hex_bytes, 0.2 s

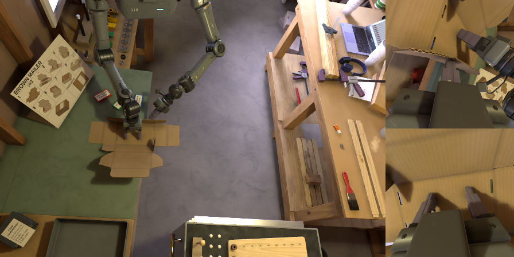R -141 1359 577, 0 93 -38, -100 -2 -6, 65. L -44 1322 689, -60 60 -53, -62 -77 -17, 0. Base. Camera 2238, 13 89 43, 99 -15 0

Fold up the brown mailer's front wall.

8008008008008008004E17347CB7967497CA748FFF800800800
